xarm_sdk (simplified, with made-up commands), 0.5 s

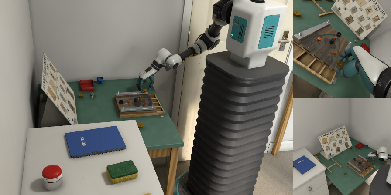R 321 -388 64, 0 -1 -100, 99 -14 0, 29, tips 15 25 124, 24 68 125, 6 68 126, -10 41 64, -22 39 58. Base. Camera 1178 1113 978, -44 -76 -49, -88 47 6
arm.set_servo_cartesian([321.0, -388.3, 63.6, 179.8, 0.3, 81.8])
arm.set_gripper_position(253)
arm.move_thumb(15.0, 24.9, 124.4)
arm.move_index(23.9, 68.5, 125.0)
arm.move_middle(6.0, 68.4, 125.6)
arm.move_ring(-9.9, 41.2, 64.0)
arm.move_little(-21.7, 38.9, 58.4)
base.move(0.0, 0.0, 0.0)

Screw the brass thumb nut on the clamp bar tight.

arm.set_servo_cartesian([321.9, -389.2, 62.0, 179.9, 0.3, 81.7])
arm.set_gripper_position(251)
arm.move_thumb(14.5, 25.0, 124.1)
arm.move_index(23.9, 68.0, 125.1)
arm.move_middle(6.0, 68.2, 125.6)
arm.move_ring(-9.9, 40.2, 65.3)
arm.move_little(-21.5, 39.3, 59.5)
base.move(-0.1, 0.1, 0.0)
